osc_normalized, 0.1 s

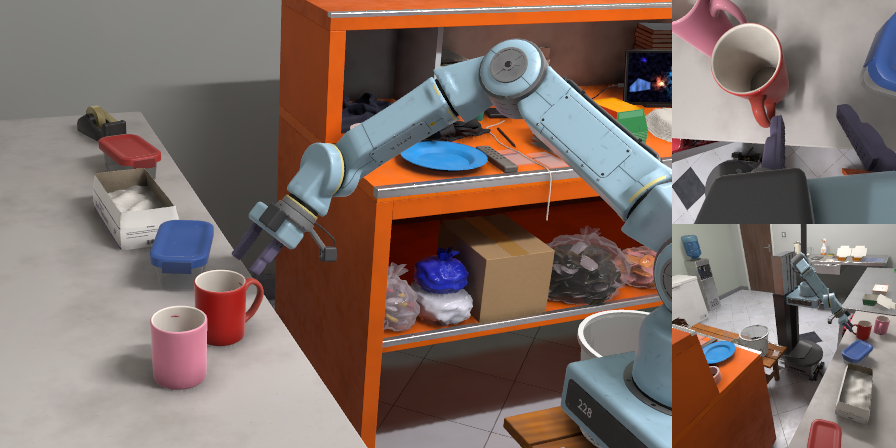R 527 -469 942, 67 12 -74, 19 -98 1, 53. Base. Camera 932 828 1601, -35 -85 -39, -93 36 5

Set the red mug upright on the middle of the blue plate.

[-0.041, 0.052, -0.018, -0.002, 0.000, 0.018, -0.31, 0.000, 0.000, 0.000]
